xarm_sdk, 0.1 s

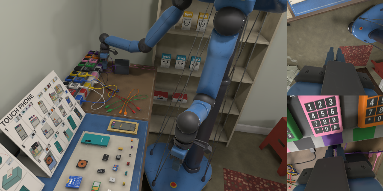R 464 -554 43, 1 0 -100, -39 -92 0, 15. L 325 468 112, 0 0 -100, -72 -70 0, 13. Base. Camera 656 936 792, -28 -78 -55, -96 28 8
right.set_servo_cartesian([464.0, -553.5, 43.2, -179.8, -0.2, -23.1])
right.set_gripper_position(133)
left.set_servo_cartesian([324.7, 467.9, 112.3, 179.9, 0.0, -45.8])
left.set_gripper_position(119)
base.move(0.0, 0.0, 0.0)

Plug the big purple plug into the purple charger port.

right.set_servo_cartesian([462.1, -553.4, 42.8, -179.8, -0.2, -23.1])
right.set_gripper_position(269)
left.set_servo_cartesian([324.2, 467.9, 112.4, 179.9, 0.0, -45.8])
